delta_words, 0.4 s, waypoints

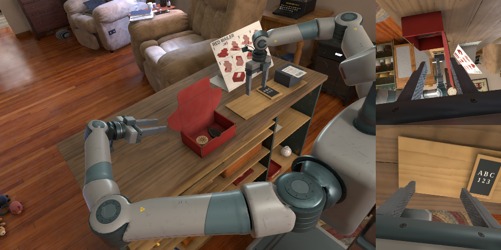R 277 750 1084, 0 100 0, 82 0 57, 100. L -186 658 749, 69 45 57, -63 0 77, 51. Base. Camera 863, -7 66 74, 99 10 0

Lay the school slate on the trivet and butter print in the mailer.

R right 99 down 3 away 93 cw 2 open 6 L right 0 B500500500
